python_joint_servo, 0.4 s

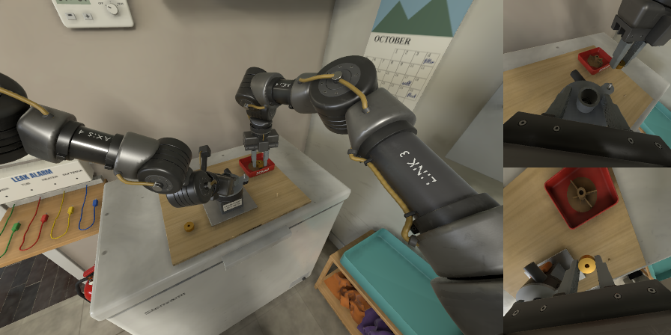R joints 110 0 -130 51 -71 40 -41, 669 -147 133, 1 0 -100, 1 -100 0, 29. L joints 111 8 -120 114 -40 -44 -22, 594 -22 141, 73 -39 -57, -47 -88 0, 56. Torso joints 691. Base. Camera 135 -16 549, 77 -15 -62, -19 -98 0
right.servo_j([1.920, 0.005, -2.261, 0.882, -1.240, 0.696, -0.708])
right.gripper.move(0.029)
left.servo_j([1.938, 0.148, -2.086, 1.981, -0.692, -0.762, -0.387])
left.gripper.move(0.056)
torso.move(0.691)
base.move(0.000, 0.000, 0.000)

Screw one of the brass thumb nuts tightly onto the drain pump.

right.servo_j([2.039, 0.002, -2.150, 1.135, -1.251, 0.658, -0.766])
right.gripper.move(0.000)
left.servo_j([2.068, 0.178, -2.074, 2.146, -0.812, -0.744, -0.190])
